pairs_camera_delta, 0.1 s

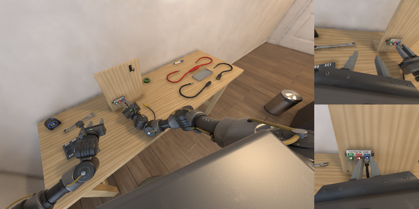R -231 -16 789, -63 -60 49, 76 -62 21, 20. L -354 103 649, -29 -40 87, 95 -25 20, 50. Base. Camera 1534, 0 -64 -77

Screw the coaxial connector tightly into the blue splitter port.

R: position x=+0 y=+0 z=+0 rotation rx=+18.5 ry=+17.5 rz=-14.4 | L: position x=+0 y=+0 z=+0 rotation rx=+0.0 ry=+0.1 rz=-0.1 | base forward=+0 left=+0 turn_left=+0.0
